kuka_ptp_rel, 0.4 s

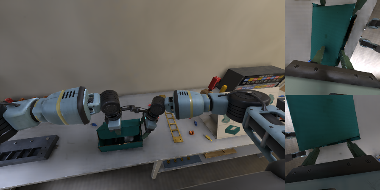R joints 101 31 -103 99 88 -54 -23, 470 -61 865, 1 36 -93, 100 -2 0, 89. L joints 106 25 -97 104 81 -82 -11, 458 69 930, 8 -1 -100, -100 2 -8, 48. Torso joints 461. Base. Camera 161 -13 1388, 76 -12 -64, -15 -99 0

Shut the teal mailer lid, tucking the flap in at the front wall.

R: PTP_REL {A1 0.19, A2 0.04, A3 0.05, A4 0.17, A5 -0.03, A6 -0.10, A7 0.14}
R: GRIP(90.1)
L: PTP_REL {A1 -2.17, A2 0.28, A3 -3.07, A4 2.56, A5 -3.51, A6 2.84, A7 3.32}
L: GRIP(46.0)
